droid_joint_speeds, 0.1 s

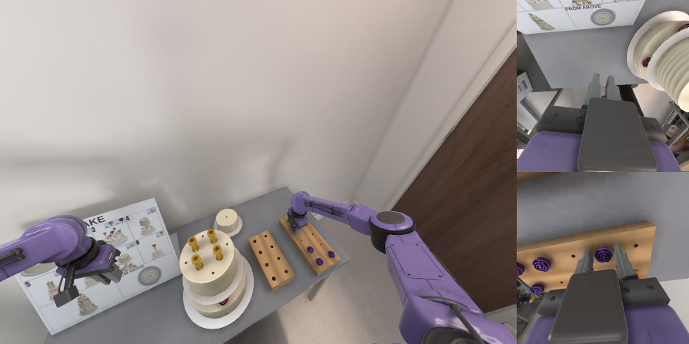R joints 71 38 77 62 -72 -72 -59, 574 -301 58, 0 0 -100, 97 25 0, 41. L joints 159 71 13 125 -55 -86 64, 403 339 298, 0 0 -100, 0 -100 0, 14. Torso joints 821. Base. Camera 134 -18 828, 76 -17 -63, -21 -98 0

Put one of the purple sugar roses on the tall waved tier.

[-0.02, -0.01, 0.03, -0.02, -0.01, -0.01, -0.01, 0.73, 0.00, 0.00, 0.00, 0.00, 0.00, 0.00, 0.00, 0.85, 0.001, 0.000, 0.000, 0.00]
